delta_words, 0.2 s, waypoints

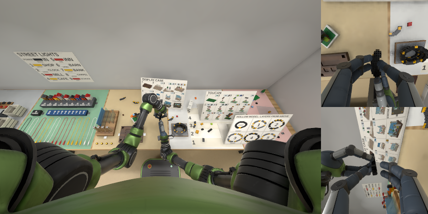R 4 792 329, -19 0 98, 0 100 0, 26, tips 0 -22 146, 12 21 147, -12 21 147. L -1 778 376, -2 100 -1, 98 1 -18, 10, tips 0 14 145, 12 -13 146, -12 -13 146. Base. Head 0 59. Camera 960, 0 86 51, 100 0 0

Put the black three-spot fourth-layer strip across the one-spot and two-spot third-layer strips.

R left 1 away 2 tipaway 0 open 1t500500500i500499501m500500500 L right 0 close 10t500496499i500502500m500503499 B500500500
